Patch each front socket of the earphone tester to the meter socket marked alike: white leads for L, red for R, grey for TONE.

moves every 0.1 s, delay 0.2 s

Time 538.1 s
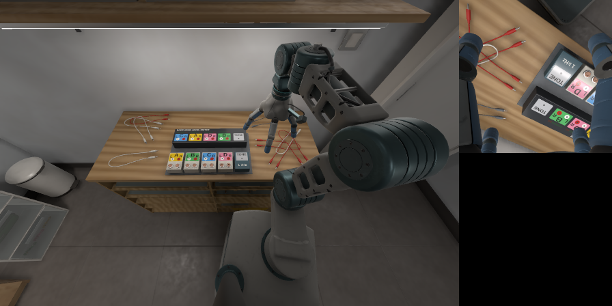C556 R539609352500600500402500522160t500407658i593500658m500593658r407500658e555544281 E513556

hold
R495501498500498500500
R486503495500496500500
R473506490500491500500
R463508486500485500500
R453510483500477500500
R444513480500470500500
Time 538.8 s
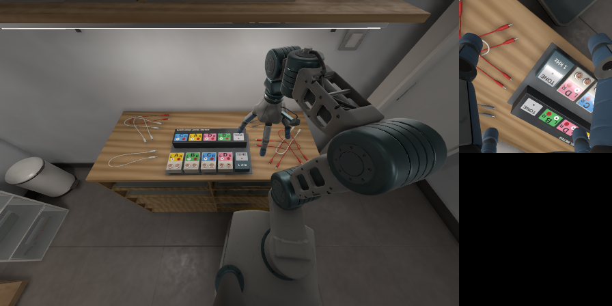C556 R532611349500600500401500513160t500407658i593500658m500593658r407500658e554544281 E513556

R440514478500465500500
R441513478500463501500
R442513479499462501500
R443513480499462501500
R442513480500462501500
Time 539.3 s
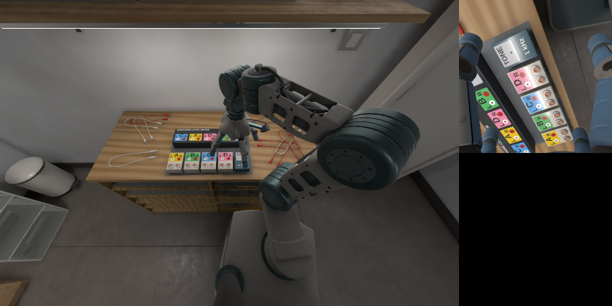C556 R502617338500600500410501456160t500407658i593500658m500593658r407500658e551544284 E513556

R442513479500463501500
R444512479500466501500
R447512481500471501500
R455510484500478501500
R464508487500484501500
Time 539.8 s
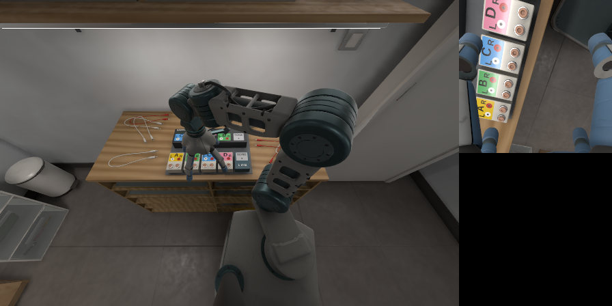C556 R473624328501600500456500410160t500407658i593500658m500593658r407500658e535543293 E513556

R473506491500489501500
R481504493500493501500
R488502496
R495501498500499500500
hold
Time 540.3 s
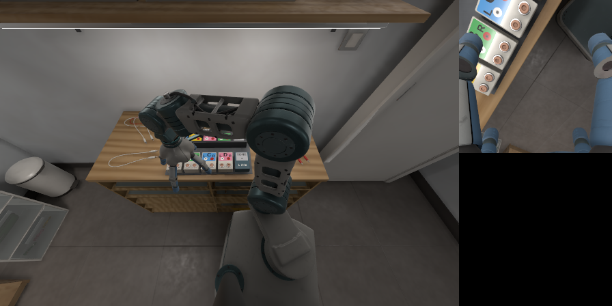C556 R457628322500600500479500402160t500407658i593500658m500593658r407500658e522543295 E513556

hold
hold
B500500496
B499500491
B498500483
B497500477
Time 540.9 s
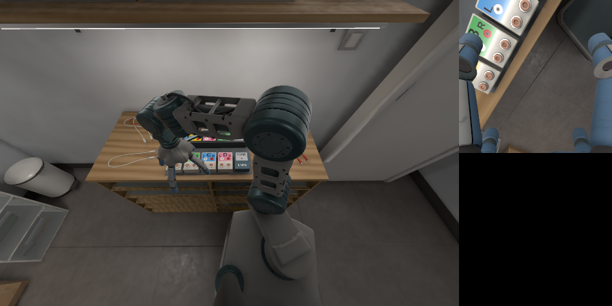C556 R456628322500600500479500402160t500407658i593500658m500593658r407500658e520543295 E513556

R501500501 B497500471
B496500465
B495500459
B495500454
B495500450
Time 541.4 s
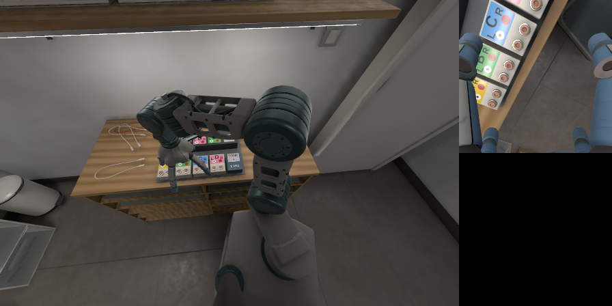C556 R456628322500600500479500402160t500407658i593500658m500593658r407500658e519543295 E513556

B494500445
B493500440
B492500435
B492501431
R501500500 B492501427
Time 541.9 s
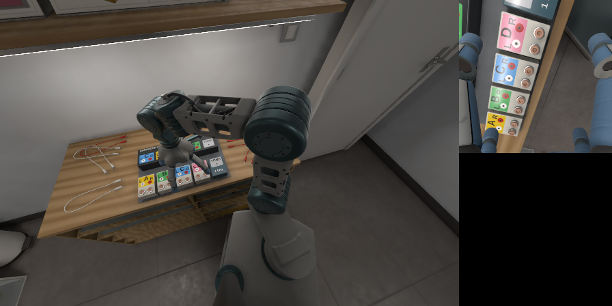C556 R456628322500600500479500402160t500407658i593500658m500593658r407500658e519543295 E513556

B492501425
B491501422
R500499500 B491501420
B490501418
B490501416
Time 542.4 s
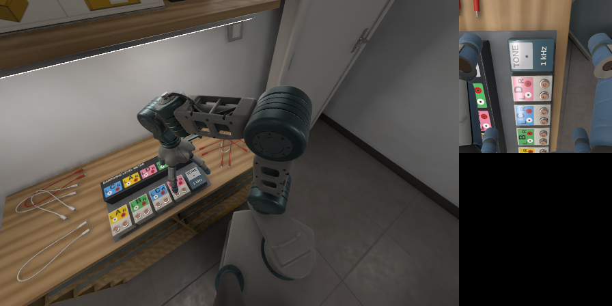C556 R456628322500600500479500402160t500407658i593500658m500593658r407500658e519543295 E513556

R500500500 B491501415
B491501415
B490501415
B490501416
B491501417
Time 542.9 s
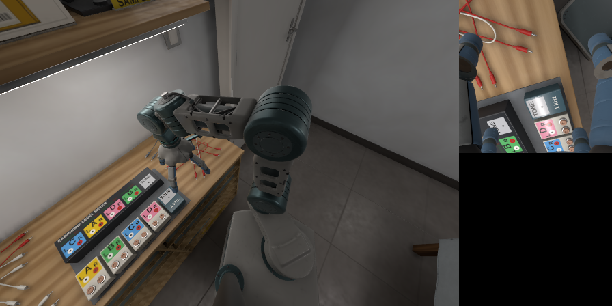C556 R456628322500600500479500402160t500407658i593500658m500593658r407500658e519543295 E513556

B491501419
B491501420
B491501423
B492501426
B492501429
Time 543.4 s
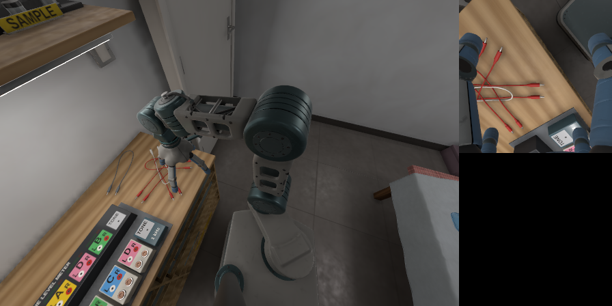C556 R456628322500600500479500402160t500407658i593500658m500593658r407500658e519543296 E513556

B493501433
B493501437
B493501441
B494501446
R500500499 B495501451
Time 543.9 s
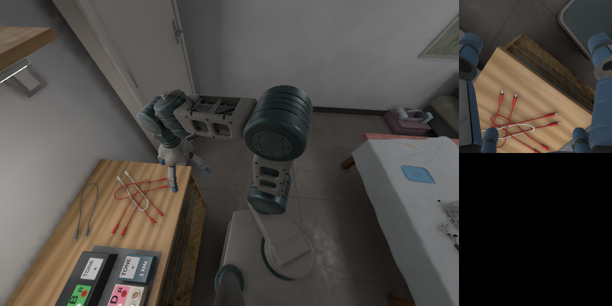C556 R456628322500600500479500402160t500407658i593500658m500593658r407500658e519543295 E513556

B495501456
B496501462
B497501468
B497501473
B497501479
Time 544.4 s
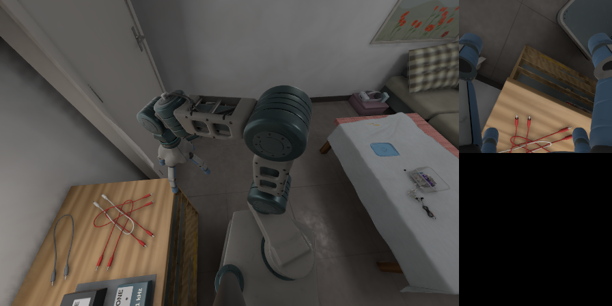C556 R456628322500600500479500402160t500407658i593500658m500593658r407500658e520543296 E513556

B498501486
R499500499 B500501492
hold
hold
hold
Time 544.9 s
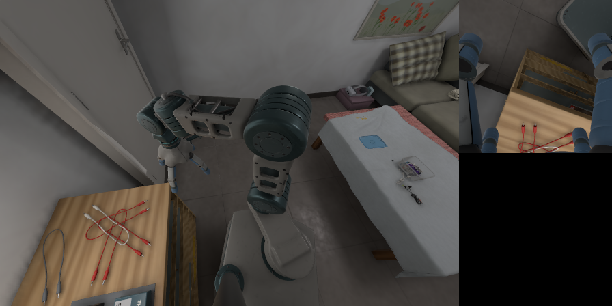C556 R456628322500600500479500402160t500407658i593500658m500593658r407500658e520543295 E513556

B500500500
E512501
E537502
E569504
E601505
E627507
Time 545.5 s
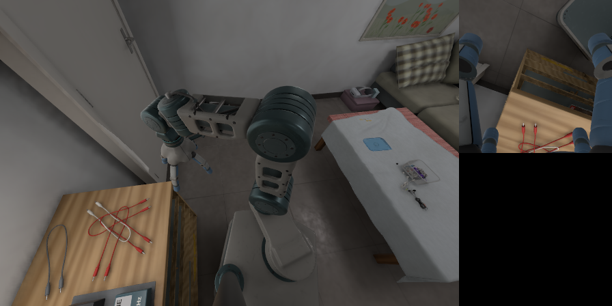C556 R461628324500600500474500403160t500407658i593500658m500593658r407500658e523543295 E515557

E642508
E645508
E634507
E613506
E581505
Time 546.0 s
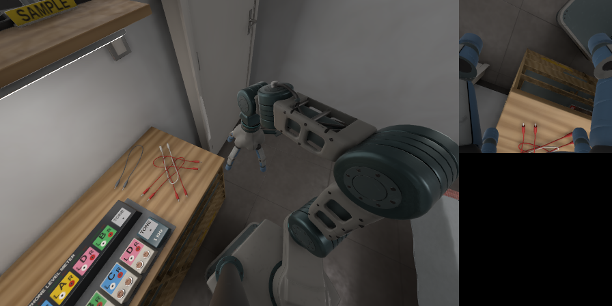C558 R524627330500600500420500439160t500407658i593500658m500593658r407500658e556543268 E553559

E547503
hold
hold
hold
hold
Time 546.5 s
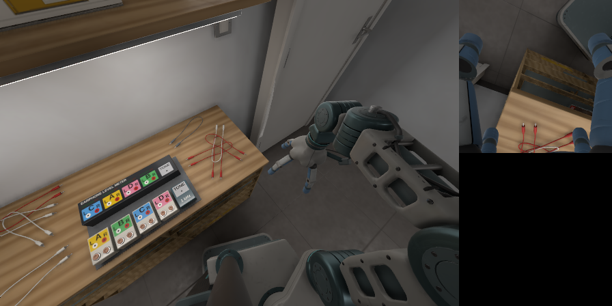C559 R562627311500600500402500478160t500407658i593500658m500593658r407500658e565542242 E578560

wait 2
B499500500
B494500503
B486500507
B476500513
B468499519
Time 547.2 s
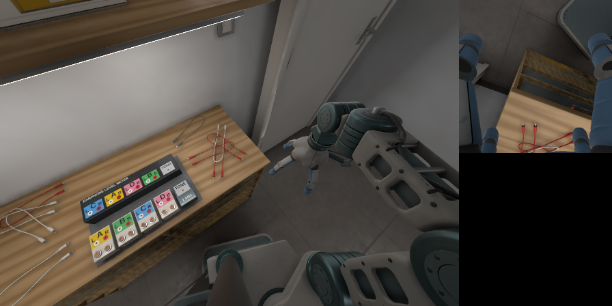C559 R562627311500600500402500479160t500407658i593500658m500593658r407500658e565542241 E578560

B460499524
B452498525
B446498527
B441498529
R499500500 B437498530
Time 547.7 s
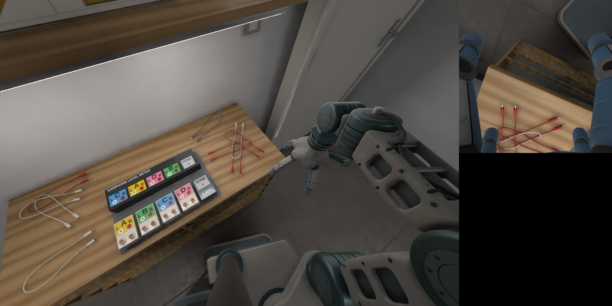C559 R563627311500600500402500479160t500407658i593500658m500593658r407500658e565542241 E578560

B433497531
B431497532
B430497531
B431497530
B433497529
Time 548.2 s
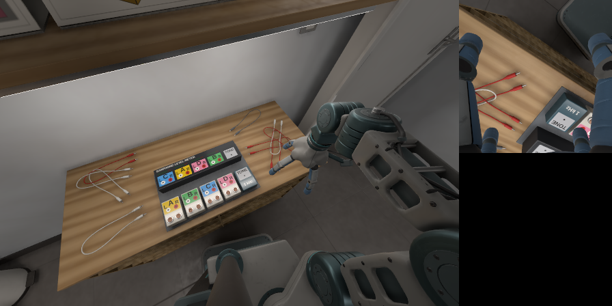C559 R562627311500600500402500479160t500407658i593500658m500593658r407500658e565542241 E578560

B436498526
B440498524
B446498523
B452498522
B458499517
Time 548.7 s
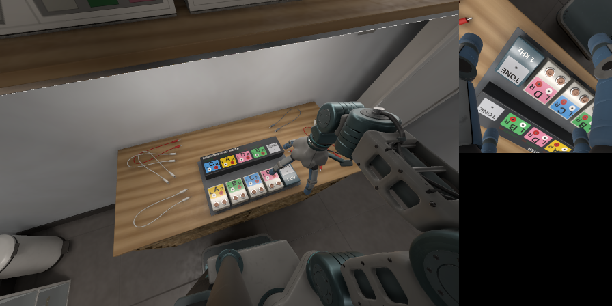C559 R563627311500600500402500479160t500407658i593500658m500593658r407500658e565542242 E578560

R502500499 B466499513
B475499510
R502500500 B484499507
B492499502
hold
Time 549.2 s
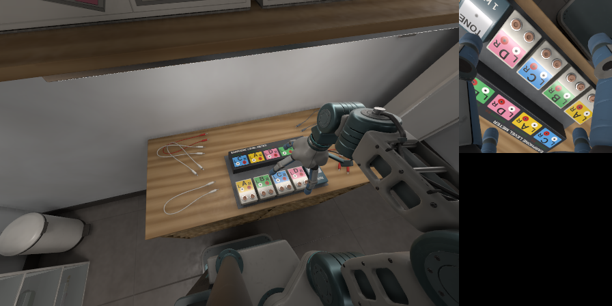C559 R563627311500600500402500479160t500407658i593500658m500593658r407500658e566542241 E578560

hold
hold
hold
R501500502500517500500 B500500500
R502500503500534500500
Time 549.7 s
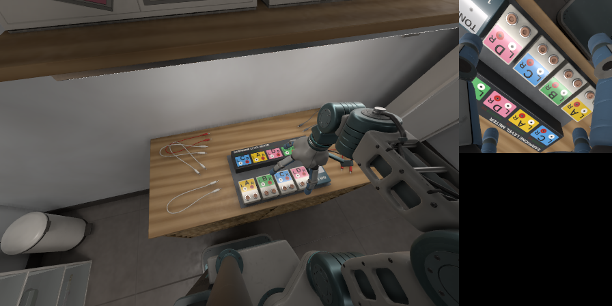C559 R563627311500600500402500479160t500407658i593500658m500593658r407500658e565542241 E578560

R501499504500542500500
R501499503500542500500
R501500503500542500500
R502500503500542500500
R502500503500542500500
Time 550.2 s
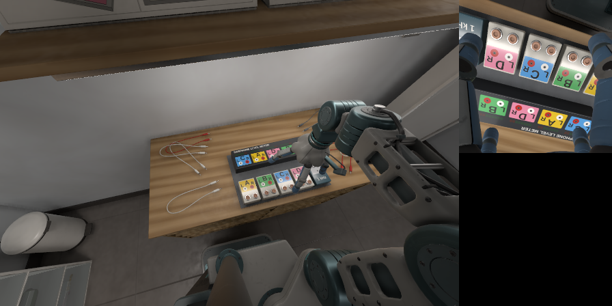C559 R563627312500600500405500533160t500407658i593500658m500593658r407500658e564542243 E578560

R502499503500542500500
R501500504500542500500
R501500504500539500500
R501500502500525500500
hold
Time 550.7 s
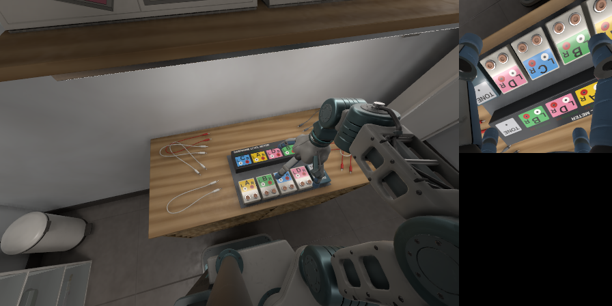C559 R564627314500600500455500589160t500407658i593500658m500593658r407500658e562542245 E578560

hold
R500500500
hold
Rt500508500i499500499m500513493r501500499
Rt500527506i480500506r520500506
Rt500536507
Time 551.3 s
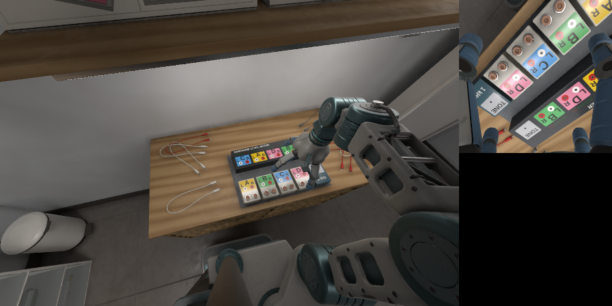C559 R564627315500600500476500597160t500407658i593500658m500593658r407500658e561542245 E578560

Rt500536503i480500505r520500505
Rt500530499i480500503r520500503
Rt500521496i480500502r520500502
Rt500517495i480500501m500501500r520500501
Ri480500500r520500500
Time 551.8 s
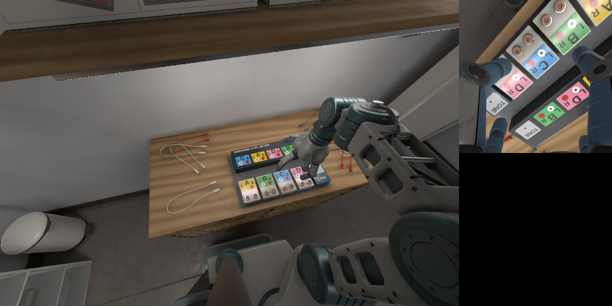C559 R564627315500600500475500597136t500451663i570500664m500606651r429500663e561542245 E578560

Rt500505497i480500499r520500499
Ri480500498r520500498
Ri480500496r520500496
Ri483500496r518500496
Ri487500496r513500496
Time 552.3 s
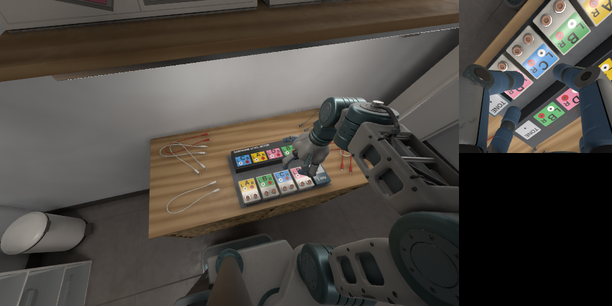C559 R564627315500600500475500597120t500467657i541500664m500607651r459500664e561542245 E578560

R499500500i490500496r509500496
R494505499500497500500i494500497
R485509497500493500500r503500498
R471508494500487500500
R458504492500482500500
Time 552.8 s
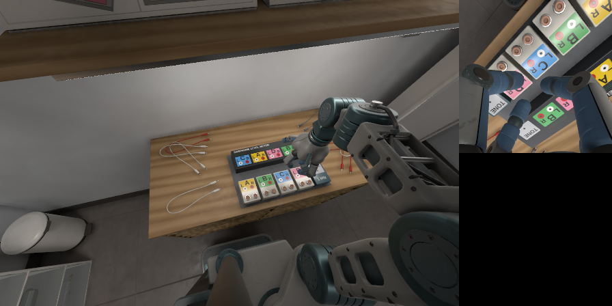C559 R563628315500600500474500597121t500467657i521500658m500607651r479500658e561542245 E578560

R448501491500476500500
R444500490500471500500
R443500490500467500500
R443500489500465500500
R443500490500464500500
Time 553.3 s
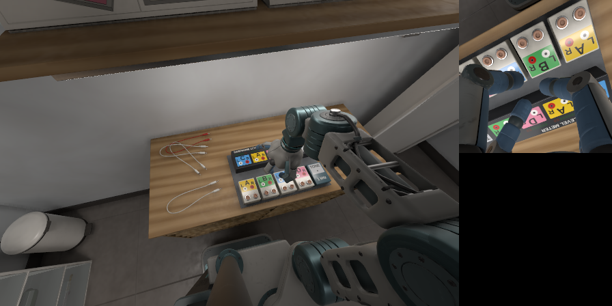C559 R541630311500600500441500581120t500467657i520500658m500607651r480500658e555542244 E578560

R443501490500463500500
R443503490499463501500
R444506489499464501500
R447514490500466500500
R451523491500468500500
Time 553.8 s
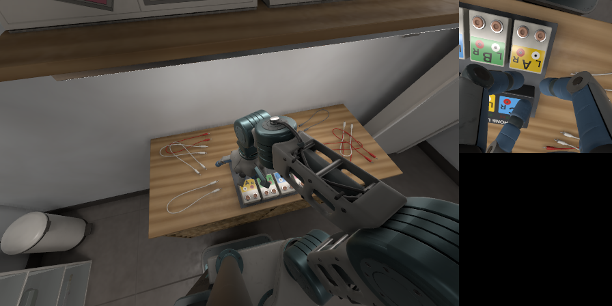C559 R511630305501600500404501528121t500467657i520500658m500607651r480500658e546542247 E578560

R458533493500472501500
R467539494500476501500
R479539495500483501500
R488535498500489501500
R496527500
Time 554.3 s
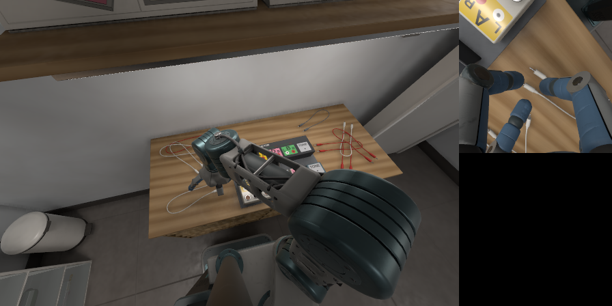C559 R487644301501600500404501473121t500467657i520500658m500607651r480500658e532545256 E578560

R500519500501499500500
R501510500
R501503500
hold
hold
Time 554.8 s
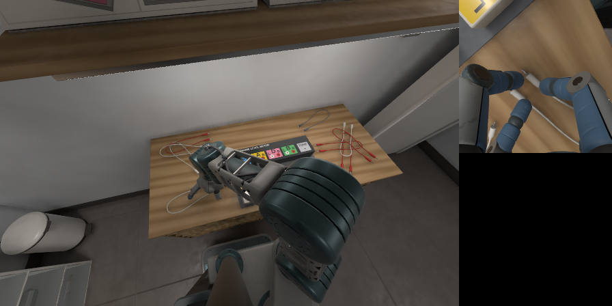C559 R484657301501600500407501463120t500467657i520500658m500607651r480500658e525548261 E578560

hold
R500501500
R499503499500499501500
R499505499500498501500
R499506499500498501500
R499506499500498500500
